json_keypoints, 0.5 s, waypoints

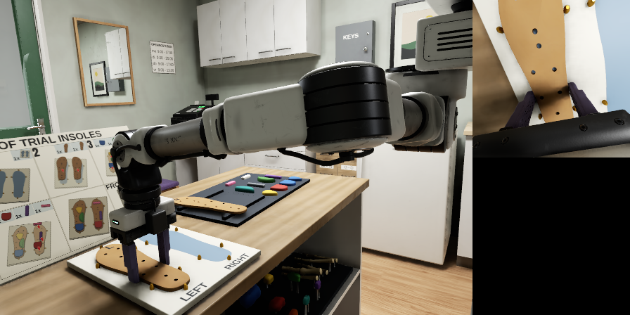R 620 374 28, -1 0 -100, 1 -100 0, 60. Base. Camera 137 709 327, 61 -77 -18, -79 -61 -5
{"arm": {"points": [620.8, 374.0, 148.2, 620.0, 413.4, 28.0, 620.4, 333.8, 28.3]}, "base": [0.0, 0.0, 0.000]}

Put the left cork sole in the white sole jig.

{"arm": {"points": [620.6, 373.9, 147.1, 619.8, 420.9, 27.0, 620.4, 326.3, 27.3]}, "base": [-0.2, 0.0, 0.000]}
